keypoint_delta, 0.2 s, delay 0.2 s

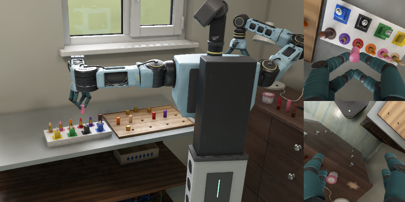R 459 430 1686, 0 100 0, -88 0 48, 112, tips 19 -66 131, 19 66 131, -19 66 131, -19 -66 131. L -340 626 1521, 1 100 0, -70 1 -71, 12, tips 18 15 130, 19 -14 130, -19 -5 126, -19 5 127. Base. Camera 1552, 1 36 93, 100 -3 0

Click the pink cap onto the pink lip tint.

R500500500r500500500 L409511458506500506489501490t500475487i500537476m500525482r500474482 B500500500
